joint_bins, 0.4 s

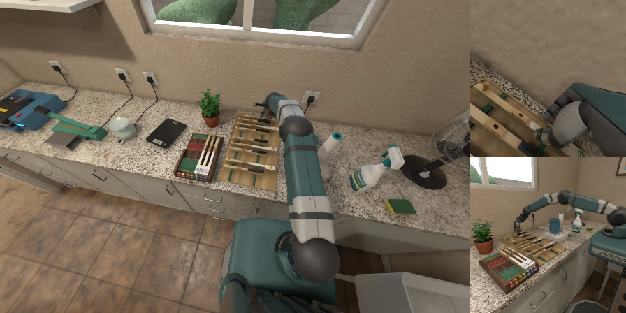R joints -9 69 48 25 15, 831 151 58, 1 16 -99, 100 -5 0, 9, tips 15 29 124, 15 64 126, 7 43 74. Torso joints 698. Base. Head 10 56. Camera 10 185 757, 55 10 -83, 17 -98 0

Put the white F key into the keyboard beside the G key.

128 134 127 123 128 24 128 128 128 128 128 128 128 128 128 128 128 128 128 128 128
